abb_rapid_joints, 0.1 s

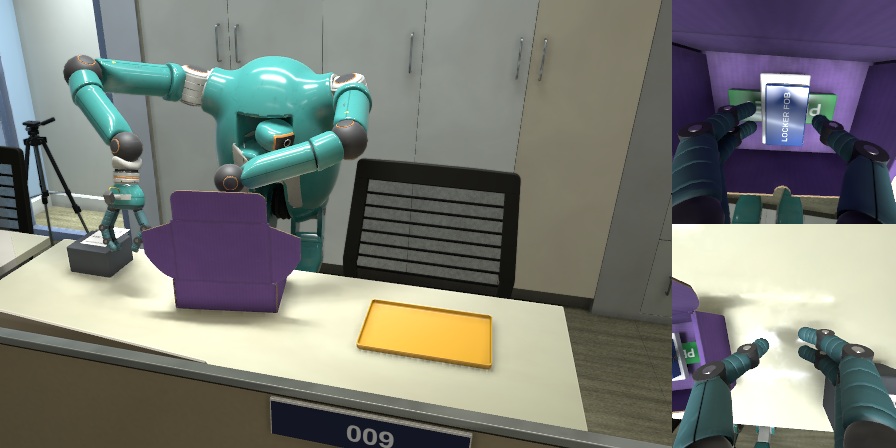R joints 109 68 -106 103 -100 51 -26, 563 -237 131, 34 3 -94, 0 -100 -3, 32, tips 0 -25 145, 12 24 147, -12 24 147. L joints 95 31 -84 79 -99 75 -15, 531 18 64, 9 1 -100, 10 -99 0, 62, tips 0 40 145, 12 -39 147, -12 -39 147. Torso joints 452. Base. Camera 1747 442 762, -90 -13 -41, -15 99 2
T_ROB_R: MoveAbsJ [108.8,68.2,-106.2,103.1,-99.8,51.0,-26.3], vmax, fine, tool0;
T_ROB_R: g_MoveTo 31.9;
T_ROB_R: Set_thumb [0.0,-25.4,145.2];
T_ROB_R: Set_index [11.5,23.6,146.6];
T_ROB_R: Set_middle [-11.5,23.7,146.5];
T_ROB_L: MoveAbsJ [95.4,31.0,-83.6,78.5,-99.1,75.1,-15.0], vmax, fine, tool0;
T_ROB_L: g_MoveTo 62.0;
T_ROB_L: Set_thumb [0.0,40.3,145.5];
T_ROB_L: Set_index [11.5,-38.8,146.7];
T_ROB_L: Set_middle [-11.5,-38.9,146.7];
Set_torso [451.6];
Set_base [0.0,0.0,0.0];

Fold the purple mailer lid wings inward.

T_ROB_R: g_MoveTo 32.6;
T_ROB_R: Set_thumb [0.0,-25.3,145.2];
T_ROB_R: Set_index [11.5,23.8,146.3];
T_ROB_R: Set_middle [-11.5,23.7,146.2];
T_ROB_L: MoveAbsJ [98.2,33.9,-82.0,85.1,-97.2,78.4,-11.3], vmax, fine, tool0;
T_ROB_L: g_MoveTo 62.7;
T_ROB_L: Set_thumb [0.0,40.1,145.5];
T_ROB_L: Set_index [11.5,-39.5,146.7];
T_ROB_L: Set_middle [-11.5,-38.6,146.7];
Set_base [0.0,0.1,0.0];
